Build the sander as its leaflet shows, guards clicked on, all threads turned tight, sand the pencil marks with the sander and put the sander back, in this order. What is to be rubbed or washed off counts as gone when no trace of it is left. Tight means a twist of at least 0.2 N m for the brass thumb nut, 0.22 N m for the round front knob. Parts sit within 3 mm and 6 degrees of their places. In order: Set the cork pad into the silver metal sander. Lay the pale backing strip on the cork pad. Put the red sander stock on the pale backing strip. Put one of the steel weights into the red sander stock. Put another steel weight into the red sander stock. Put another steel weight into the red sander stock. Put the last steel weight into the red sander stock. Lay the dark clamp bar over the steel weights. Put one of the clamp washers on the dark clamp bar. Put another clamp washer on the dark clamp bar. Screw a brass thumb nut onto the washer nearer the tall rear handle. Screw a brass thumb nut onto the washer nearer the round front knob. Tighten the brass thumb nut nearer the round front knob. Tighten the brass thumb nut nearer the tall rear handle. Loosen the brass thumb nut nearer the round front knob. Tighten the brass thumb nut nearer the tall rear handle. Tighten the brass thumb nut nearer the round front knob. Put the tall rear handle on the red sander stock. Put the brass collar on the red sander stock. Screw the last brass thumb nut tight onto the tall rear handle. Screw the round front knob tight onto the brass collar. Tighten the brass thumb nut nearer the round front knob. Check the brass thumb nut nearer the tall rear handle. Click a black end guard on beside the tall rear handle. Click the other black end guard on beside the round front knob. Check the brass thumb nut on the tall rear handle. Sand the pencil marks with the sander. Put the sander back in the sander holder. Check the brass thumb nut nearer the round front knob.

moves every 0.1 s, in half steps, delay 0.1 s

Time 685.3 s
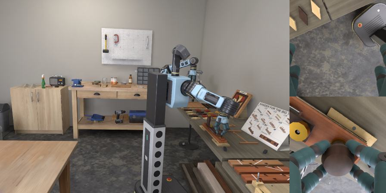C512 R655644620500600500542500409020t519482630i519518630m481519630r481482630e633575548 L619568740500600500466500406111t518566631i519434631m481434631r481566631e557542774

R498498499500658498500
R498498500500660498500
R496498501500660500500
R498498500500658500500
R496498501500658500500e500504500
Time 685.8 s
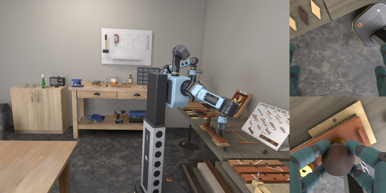C512 R655644620500600500440500420019t519482630i519518630m481519630r481482630e632576548 L619568739500600500466500406111t518566631i519434631m481434631r481566631e557542774

R496498501500658500500
R496498501500658500500
R496496501500658500500
R496496501500660500500
R498496500500660500500
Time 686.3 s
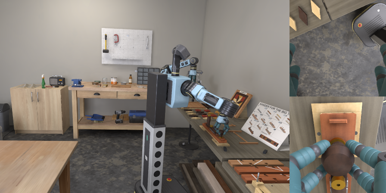C512 R655644620500600500401500516019t519482630i519518630m481519630r481482630e632577548 L619568739500600500466500406111t518566631i519434631m481434631r481566631e557542774

R498496500500660500500
R498496500500658500500e500504502
R498496500500658500500
R498496500500650500500
R498496500500610500500
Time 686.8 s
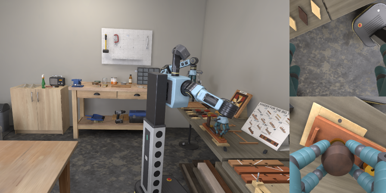C512 R655644620500600500467500595019t519482630i519518630m481519630r481482630e631578548 L619568739500600500466500406111t518566631i519434631m481434631r481566631e557542774

R498496500500564500500
hold
hold
hold
hold
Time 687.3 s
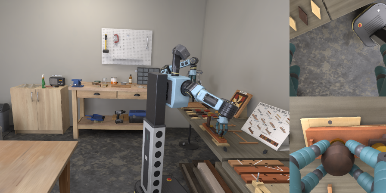C512 R655644620500600500495500600019t519482630i519518630m481519630r481482630e631579548 L619568739500600500466500406111t518566631i519434631m481434631r481566631e557542774

R498496500500486500500t500507498i500488496m500489496r500512496
R498496500500468500500t500499500i500499500m500499500r500499500
R498496500500428500500t500498500i500502500m500502500r500498500
R498498500500390500500t500496500i500504500m500504500r500496500
R498498500500362500500t499493500i500508500m500508500r500493500
R498498500500348500500t499492501i500508500m500509500r500493500
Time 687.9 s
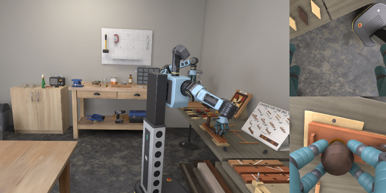C512 R655643620500600500456500590027t519479630i519522631m481522631r481478631e632578548 L619568740500600500466500406111t518566631i519434631m481434631r481566631e557542774

R498498500500344498500t499492501i500506500m500507500
R498498499500342498500t500497500m500503500r500498500e505492503
R498500499500342498500
R498500499498342500500t500501500m500499500
R498500499498342500500
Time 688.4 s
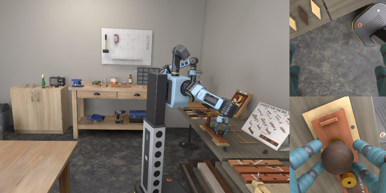C512 R655643620500600500400500505041t519472631i519528631m481529631r481472631e632577548 L619568740500600500466500406111t518566631i519434631m481434631r481566631e557542774

R498498500500340500500
R498498500500340500500
R498498500500340500500
R498498499500342500500e504490501
R500498498500342500500
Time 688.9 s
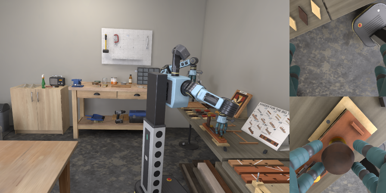C512 R655643620500600500450500414040t519472631i519529631m481528631r481472631e633576548 L619568740500600500466500406111t518566631i519434631m481434631r481566631e557542774

R500500498500342500500
R498500500500342500500
R498500500500342500500
R498498500500342500500
R498498499500342500500
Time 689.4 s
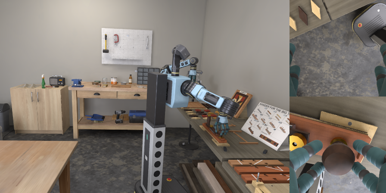C512 R655643620500600500553499415040t519472631i519529631m481528631r481472631e633575548 L619568740500600500466500406111t518566631i519434631m481434631r481566631e557542774

R498498499500342500500
R498500499500342500500
R498500500500342500500
R500500500500342500500e507488504
R500498500498342500500
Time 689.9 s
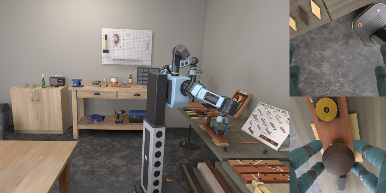C512 R655643620501600500600499507040t519472631i519529631m481528631r481472631e633574548 L619568740500600500466500406111t518566631i519434631m481434631r481566631e557542774

R500498498498342500500
R498498499498348500500
R498500499500388500500
hold
hold
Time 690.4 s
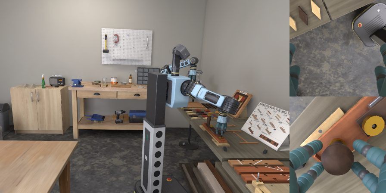C512 R655643620501600500551500586040t519472631i519529631m481528631r481472631e634572548 L619568740500600500466500406111t518566631i519434631m481434631r481566631e557542774

hold
R498498500
hold
hold
R498500500500512500500t500506500i500494500m500495500r500506500
R498500499500532500500t500501500i500498500m500498500r500502500
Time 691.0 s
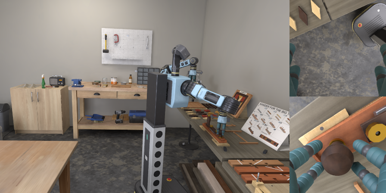C512 R655643620501600500546500589040t519472631i519529631m481528631r481472631e634572548 L619568740500600500466500406111t518566631i519434631m481434631r481566631e557542774

R500500498500572500500t500507499i500490498m500490498r500510498
R500500498500610500500t500505500i500495500m500496500r500505500
R500500500500638500500
R498500500500652500500t500504501i500497501m500497501r500498501
R498498500500656500500t500499500i500502501
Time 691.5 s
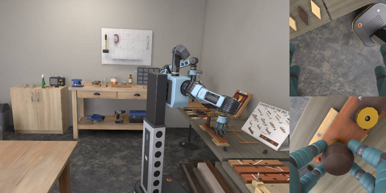C512 R655644620500600500588500547026t519479631i519521631m481522630r481479631e634573548 L619568739500600500466500406111t518566631i519434631m481434631r481566631e557542774

R498498500502658500500t500501500i500499500m500498500r500501500
R498500499502658500500t500507497i500490497m500491497r500513496
R498500499501660498500t500514495i500481493m500482493r500521493
R498500499500658498500t500516494i500476490m500476490r500525490
R498498500500658500500
